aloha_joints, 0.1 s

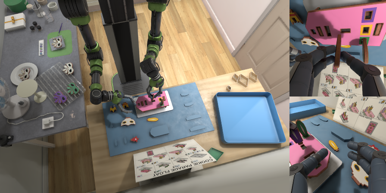R joints 4 -2 104 72 -98 23, 534 -48 151, 61 68 -39, 75 -66 4, 38, tips 0 -28 146, 12 27 146, -12 27 147. L joints -22 -1 126 -35 -104 -86, 494 104 165, 38 -26 -89, 24 96 -17, 6, tips 0 12 146, 12 -12 147, -12 -11 147. Torso joints 703. Base. Camera 904 -37 1172, -38 8 -92, 23 97 -1
[-0.390, -0.013, 2.199, -0.613, -1.820, -1.499, 0.05, 0.000, 0.012, 0.146, 0.012, -0.012, 0.147, -0.012, -0.011, 0.147, 0.070, -0.031, 1.808, 1.260, -1.715, 0.408, 0.30, 0.000, -0.028, 0.146, 0.012, 0.027, 0.146, -0.012, 0.027, 0.147, 0.703, 0.000, 0.000, 0.000]

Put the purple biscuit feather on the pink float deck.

[-0.429, -0.078, 2.235, -0.807, -1.903, -1.409, 0.00, 0.000, 0.007, 0.143, 0.012, -0.007, 0.145, -0.012, -0.007, 0.145, 0.070, -0.030, 1.807, 1.260, -1.715, 0.409, 0.30, 0.000, -0.028, 0.145, 0.012, 0.027, 0.146, -0.012, 0.027, 0.147, 0.703, 0.000, 0.000, 0.000]
